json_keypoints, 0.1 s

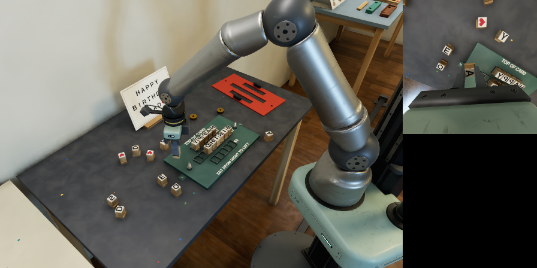R 427 -305 91, 1 0 -100, -44 -90 0, 21. Base. Camera 594 367 786, -26 -69 -68, -93 36 0
{"arm": {"points": [425.8, -304.8, 211.1, 435.4, -286.5, 91.1, 417.6, -323.4, 91.0]}, "base": [0.0, 0.0, 0.000]}

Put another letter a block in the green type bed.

{"arm": {"points": [381.4, -312.6, 209.1, 381.2, -302.3, 89.1, 380.9, -322.3, 89.0]}, "base": [-0.1, -0.1, 0.000]}
